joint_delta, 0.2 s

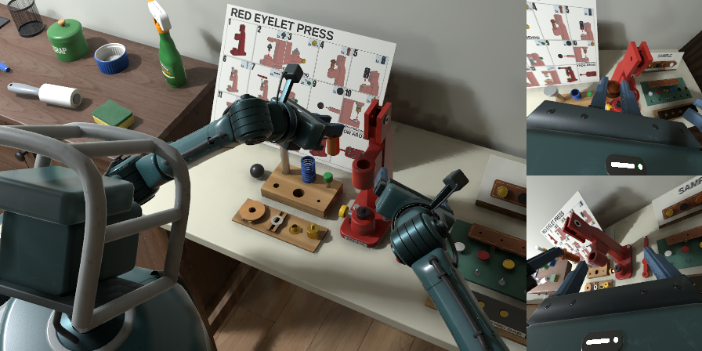R joints 71 48 -68 114 46 -49 -113, 570 -96 1049, 74 48 -47, 30 -86 -41, 100. L joints 61 23 -45 106 26 -88 -138, 600 94 1076, 81 -13 -58, -16 -99 0, 23. Torso joints 380. Base. Camera -99 -454 1877, 48 51 -72, 65 -75 -10

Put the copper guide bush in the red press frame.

R499500500500500501500500 L526448491457505513478492 B500500500
